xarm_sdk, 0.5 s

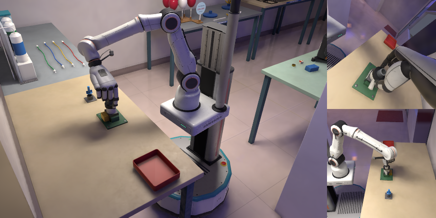R 514 -103 104, 2 0 -100, 5 100 0, 32, tips 21 31 176, 21 103 178, 9 64 89, -14 61 79, -31 59 72. Base. Camera 1058 938 866, -54 -62 -57, -76 65 1
arm.set_servo_cartesian([514.1, -103.2, 104.1, 179.7, 1.0, 177.3])
arm.set_gripper_position(197)
arm.move_thumb(20.8, 30.6, 176.3)
arm.move_index(20.9, 103.3, 178.1)
arm.move_middle(9.0, 63.8, 88.8)
arm.move_ring(-14.2, 61.0, 79.4)
arm.move_little(-31.1, 59.1, 72.0)
base.move(0.0, 0.0, 0.0)

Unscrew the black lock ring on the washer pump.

arm.set_servo_cartesian([514.2, -103.9, 105.3, 179.6, 0.3, 175.9])
arm.set_gripper_position(111)
arm.move_thumb(21.6, 34.1, 175.8)
arm.move_index(20.7, 99.8, 177.5)
arm.move_middle(9.0, 63.9, 88.7)
arm.move_ring(-14.4, 61.4, 79.1)
arm.move_little(-30.4, 58.8, 72.4)
base.move(0.0, 0.1, 0.0)
